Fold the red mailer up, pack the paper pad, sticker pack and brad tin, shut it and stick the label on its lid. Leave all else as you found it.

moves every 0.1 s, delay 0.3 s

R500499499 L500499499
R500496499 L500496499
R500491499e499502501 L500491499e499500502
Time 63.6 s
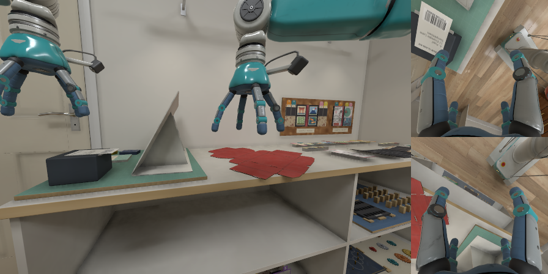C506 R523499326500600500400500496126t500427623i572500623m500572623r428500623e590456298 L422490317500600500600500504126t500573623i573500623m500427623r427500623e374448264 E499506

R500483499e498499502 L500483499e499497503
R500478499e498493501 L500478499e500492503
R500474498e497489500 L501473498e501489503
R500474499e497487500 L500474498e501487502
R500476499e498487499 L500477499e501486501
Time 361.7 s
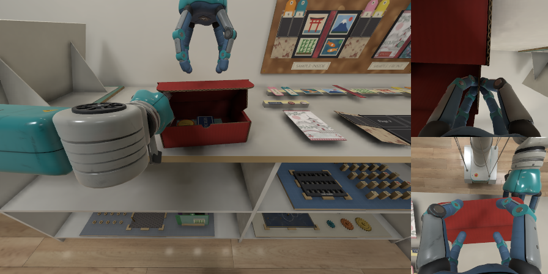C538 R497512328502596473427520565079t500454624i546500623m500547623r454500623e556464300 L473533331495526596433571478002t500507622i508500623m500492623r493500622e404513278 E500538

Lt499484489i481495487m494519488r515496491
Lt499484489i480495487m494522485r518496489
R501501500 Lt499477482i471496476m495532474r527497479
R502503501501498500500 L499500501t499474478i467496470m496535468r531497473
R503505501502497500500 Lt499474478i467496470m496535468r531497473
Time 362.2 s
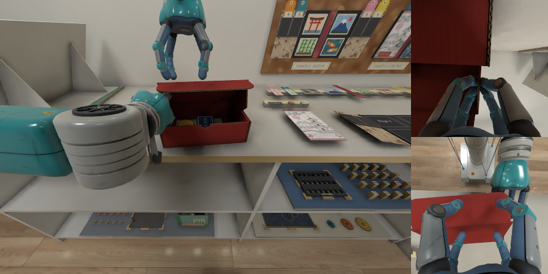C538 R490515329501596473427519565079t500454624i546500623m500547623r454500623e546465298 L473533331495525597433571478002t500507622i508500623m500492623r493500622e404513278 E500538

R503506500502497500500 Lt499474478i468496470m495533471r531497473
R503506500501498500500 Lt499474478i468496470m495533471r531497473
R503505500501498500500 Lt499474478i468496470m495533471r530497474
R503505500502498500500 Lt499474478i468496470m495533471r530497474
R503506500502497501500 Lt499476481i470498474m498531474r529498476
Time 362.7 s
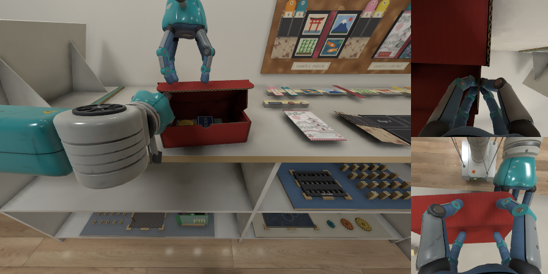C538 R491517330502597476425518563079t500454624i546500623m500547623r454500623e548466298 L473533331495525597433571478001t500506622i507500622m500492623r493500622e404513278 E500538

R502505500 Lt499488493i485498491m498516491r515498492
Lt500501500i501500500m500499500r499500500
Rt500499500 L499498501t500502500i502500500m500498500r498500500
R501503500i498500501 Lt500502500i502500500m500497500r497500500
Lt500503499i503500499m500497499r497500499
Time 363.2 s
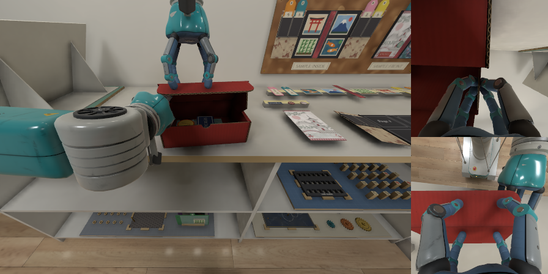C538 R492519330502598478422515561079t500454623i548500623m500547623r454500623e550468299 L473533331495525597432571479001t500507622i508500623m500492623r493500622e404513278 E500538

Ri497500500 Lt500509500i508500500m500491500r491500500
Ri496500500 Lt500511500i510500500m500490500
Rt500500499 Lt500507501i507500501m500490501r493500501
Ri495500500
Lm500496500
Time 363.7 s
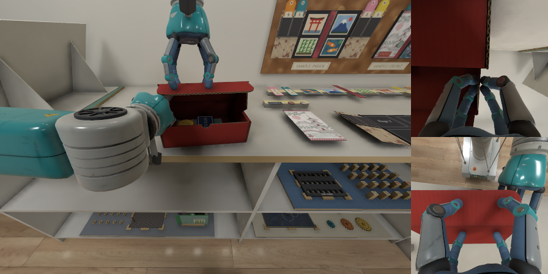C538 R492520330502597478422515561080t500453623i549500623m500547623r454500623e550468299 L473534331495525597432571478012t500512622i513500623m500487622r488500622e404513278 E500538

Rr500500499 Lt500499500m500498500
Rt500500501i494500501
Ri493500501 Lm500501500
hold
Ri493500501r500500501 L500497496m500502500
R501503499501500499500i492500500 L501495491e500499501
Rt500501500 L501494486m500502501e500499501
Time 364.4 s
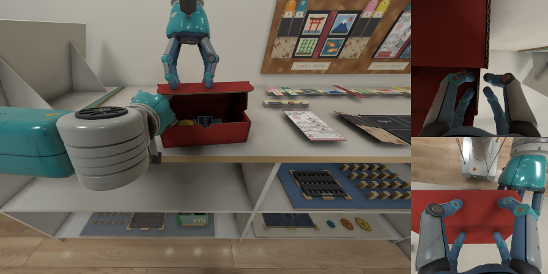C538 R492520330502597477422515560080t500453623i548500623m500547623r454500622e550468299 L473534331495525597432571478028t500519623i519500623m500478623r481500623e404513278 E500538

Ri491500500 L501493485
L501493485
L501494485t500502500i501500500m500498500r498500500
Ri490500500 L494497488493502501500t500510500i510500500m500487500r490500500
L484501492486505504500t500516500i516500499m500477499r484500500
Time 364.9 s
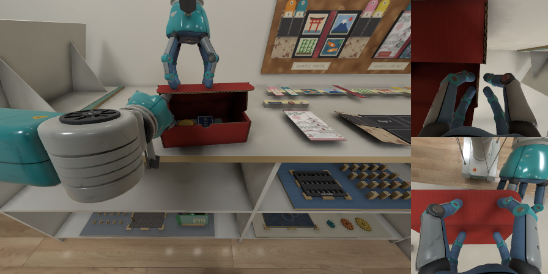C538 R492519330502597477422516560080t500453623i548500623m500547623r454500623e550468299 L473532327494525597432570478023t500519623i519500623m500482623r481500623e404513278 E500538

Ri489500500 L474501495481507505500i514500500m500475499
L469499496480508505500t500502500i502500500m500485499r497500500e459470496
L470497501480509504500t500504500i505500500m500484499r495500500
Ri495500500 L474501508479510505500t500512500i512500500m500485499r488500500
Ri504500500 L479503518480510505500t500520500i521500500m500485500r479500500
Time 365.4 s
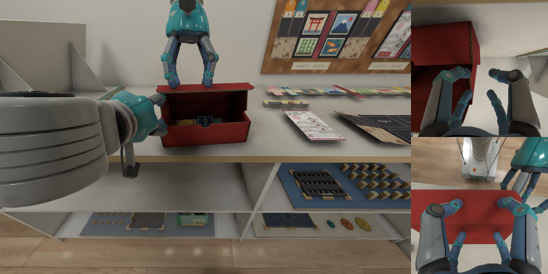C538 R492519330502597477422516560080t500453623i548500623m500547623r454500623e550468299 L468534322498541591427562471051t500533623i532500623m500469623r469500623e397510276 E500538

Ri507500500 L483503526481510504500t500518500i519500500m500490501r481500500
Rt500499500 L485503530481511504500m500495501
L485503531481511504500
L485502531481511503500t500501500
L486502531481511503500
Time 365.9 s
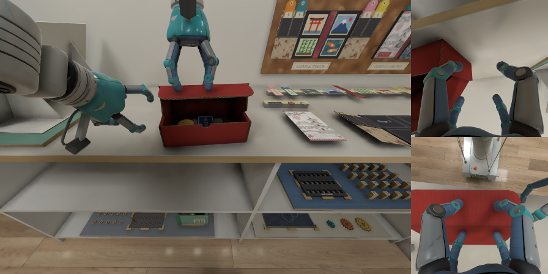C538 R493521330503598478422516561079t500454623i542500623m500547623r454500623e550468299 L455535328508570571416543467090t500550623i549500624m500447622r451500623e381491276 E500538

Rr499500500 L489505532481511503500t500508500i509500500m500492500r491500500
L495508532482512502500t500514500i516500500m500484500r484500500
R500499499 L499511532483512501500m500486500
L500512533484512500500t500508500
L500511529486511500500t500505500
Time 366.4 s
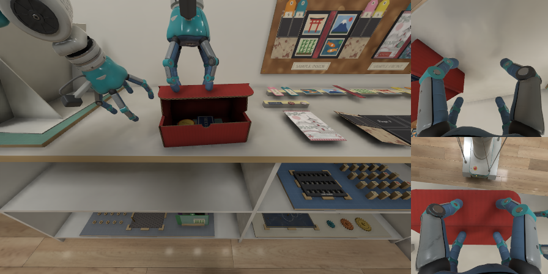C538 R493521330503598478422516561080t500453623i546500623m500547623r454500623e550468299 L448538345515590540408527473099t500556624i556500624m500444623r444500623e383478282 E500538

L500508524489509500500t500502500
Rm500499501 L500507522490507500500
L500505516492506500500
Rr501500500 L500502507
hold
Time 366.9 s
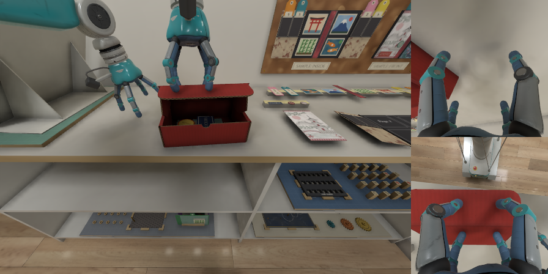C538 R493521330503598478422516561080t500453623i546500623m500547623r453500623e550468299 L448544361520597510403522485126t500571624i570500623m500430623r430500623e402480293 E500538

hold
hold
R500499499501500500500 L508501499
R500500499502501500500 L516504498500501500500
R500500499503501500500 L520505497
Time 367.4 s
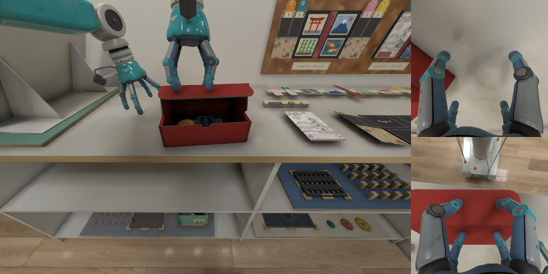C538 R493521330502598478422515561080t500453623i546500623m500547624r454500623e550468299 L448546365521598502403521489126t500571623i571500623m500429623r430500623e414481297 E500538

R501500499503500500500m500499499 L520504497
R500500500503501500500 L520504497501501500500
R500500500503501500500 L520504497
R500500500503501500500 L520503495
R500500499503500500500m500501500 L518500493
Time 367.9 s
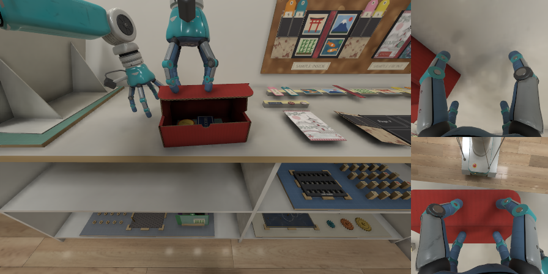C538 R492521330502598482422513562079t500453623i546500623m500546623r454500623e552468299 L456548365521598502403521490126t500571623i571500623m500429623r430500623e419483297 E500538

R500501500506500501500 L511499495
R500502500510500501500
R500503500512500501500 L500498499
R500504500511500501500
R500506501511501500500e510499501
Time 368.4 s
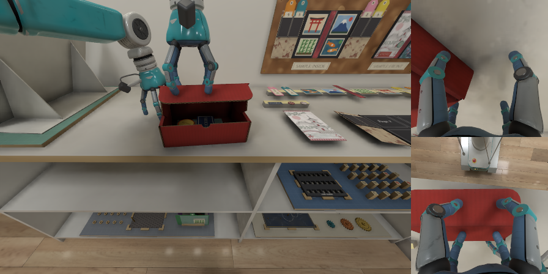C538 R492522331501599489423508563079t500453623i547500623m500546623r454500623e555469300 L465550363521598502403521491126t500571623i571500623m500429623r430500623e422484298 E500538

R500507503511501500500e507499501
R499508504510500501500e505501501
R500510505507500501500 Le500497501
R501511506505500500500i497500501
R500510507t500501500
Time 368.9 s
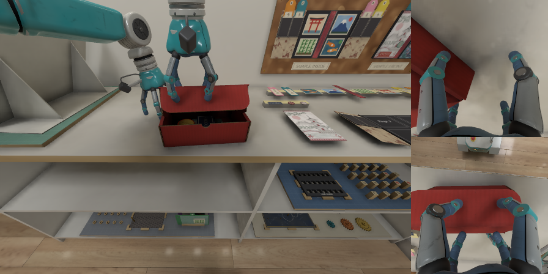C538 R492525332499600509423493564079t500453623i548500623m500546623r454500623e561468301 L465550362521598502403521491126t500571623i571500623m500429623r430500623e422484298 E500538

R500506505502500499500
Ri496500500
Rt500502500
hold
R500500502i495500500
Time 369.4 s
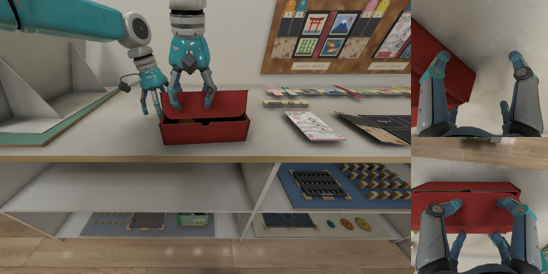C538 R492530335498599517423488563080t500453623i548500624m500546623r454500623e561470301 L465550363521598502403521490126t500571623i571500623m500429623r430500623e422483298 E500538

R500500505501501500500
R500501507t500503500
R500500505
Ri495500500
R500499502
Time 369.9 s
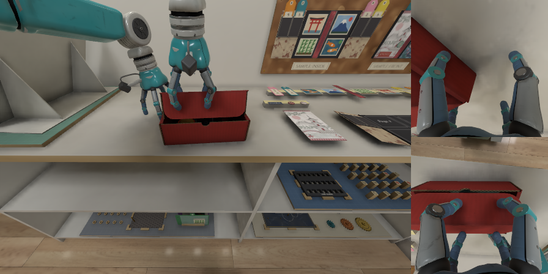C538 R492530335499599517423488563080t500453623i548500623m500546623r454500623e561470301 L465550363521598502403521490126t500571623i571500623m500429623r430500623e422483298 E500538

Rt500503500i494500499 Lm500500501
hold
hold
R500504499505501501500t500504500i494500500
R500508497510500501500 Lm500501500
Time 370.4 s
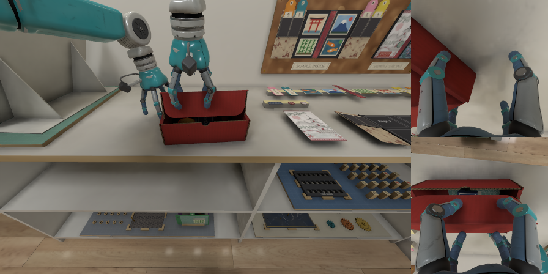C538 R492530336499598517423488563080t500453623i547500623m500546623r454500623e560471301 L465550363521598503403521490126t500571623i571500623m500429623r430500623e422483298 E500538

R501511495512500501500
R501510495512500501500
R501509493510501500500t500502500
R502507492506501500500i496500501
R501505492498500500500t500501500i497500501
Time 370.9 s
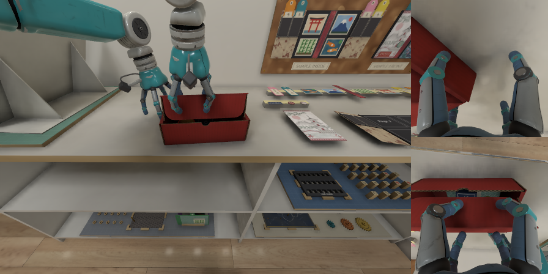C538 R492533335497596528423480561078t500455623i545500623m500546623r454500623e563472301 L465550363521598503403521490126t500571623i571500623m500430624r430500623e422483298 E500538

R501504493489500499500 Lm500500499
R501504496484500498500m500498501r503500500
R500505499483500498500t500499500
R500506501484500499500i501500500m500497501r504500500
R500506502485501499500t500498500i503500500
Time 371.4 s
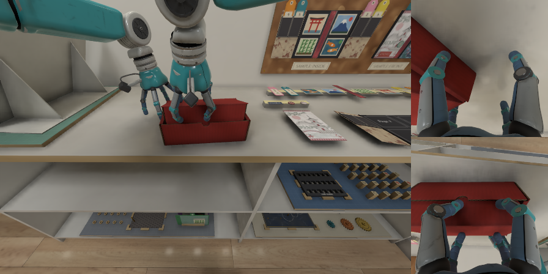C538 R492537332497595531424478561079t500455623i545500624m500548623r451500623e564474301 L465550363521598502403521490126t500571623i571500623m500430623r430500623e422483298 E500538

R500507505485500499500i503500499
R500508507486500499500m500498500
R500506505491500499500 Lm500500501
hold
Rr499500500
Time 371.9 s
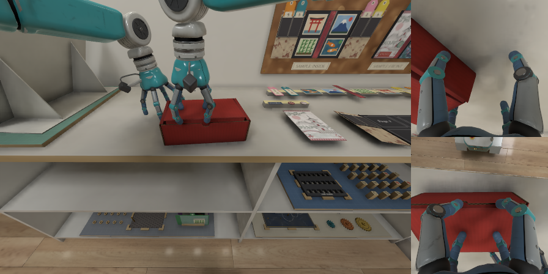C538 R492539333499600504423497564078t500454623i546500624m500546623r455500623e558477299 L465550363521598502403521491126t500571623i571500623m500430623r430500623e422483298 E500538

Rm500502500
R501500499m500502501r498500501 L499498500
R501490499m500503501 L494490502
R500477499 L488481505
R499469498m500501500r499500500e502482503 L489473504
R502470499499500501500t500504500i496500500m500496499r504500499e506483503 L493469501
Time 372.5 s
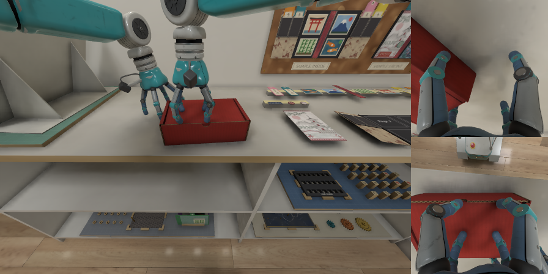C538 R492541334500600497423502564077t500454623i546500623m500544623r456500623e554478299 L465550363521598502403521491126t500571623i571500623m500429623r430500623e422483298 E500538

R513477507500500506500t500505500i495500500e523492504 L496468499
R525484514500501512500t500505500i495500500m500495500r505500500e540500505 L495470497500501500500t500496500i496500500m500503500r504500500
R528490516500501514500t500505500i495500500m500495500r505500500e544503503 L488478488503504501500i495500500m500504500r505500500
R525491514500500513500t500505500i495500500m500495500r505500500 L479487477507508502500t500496500
R522491513500500513500t500505500i494500500m500495500r505500500 L472491469510510502500t500496501i493500502m500507502r507500502
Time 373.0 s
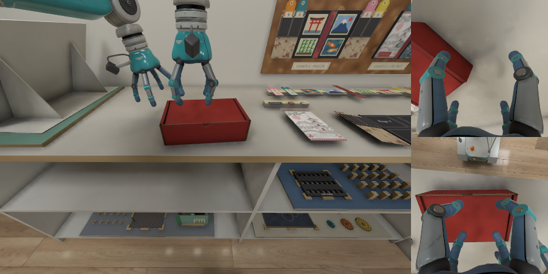C538 R494528335497600496423500564074t500457623i544500623m500544623r456500623e559471300 L461537364521598502403521491126t500571623i571500623m500430624r430500623e418476298 E500538

R526489515499500514500t500505500m500495500r505500500 L468490465512512503500t500501500i500500499m500499500r501500500
R531490517499500515500t500510500i491500500m500490500r510500500 L466489463513514504500t500494499i493500499m500507499r504500499e443486468
R532489518500500516500t500505499i494500499m500493499r507500499 L462490462513515505500t500490499i493500499m500508499r502500499
R531489518500500517500t500501500i499500500m500499500r501500500 L460491463513515505500t500490500i492500500m500509499r508500500
R531489518500500517500t500503500i496500500m500496500r504500500 L459492465513514506500t500492500i495500500m500509499r510500500
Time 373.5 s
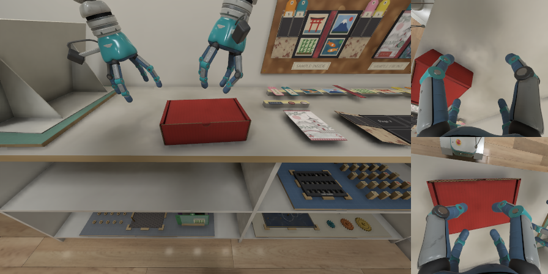C538 R507523344471596495426481565060t500464623i537500623m500537623r463500623e579474300 L449529353518597514402517508116t500565624i563500624m500436625r437500624e393472290 E500538

R527491515500501514500 L458492467513514507500t500494500i490500500m500508500r512500500
R516494508500501508500m500496500 L457494469513515508500t500495500i490500500m500505500r510500500
R504497502t500506498i491500498m500491498r509500498 L455496471513515509500t500494500i491500500m500509500r508500500
Rt500501500i500500501m500500501r500500501 L452498473513514510500t500494500m500510500
Ri500500501m500501501r499500501 L452499475513513510500t500493500i491500500m500509500r509500500
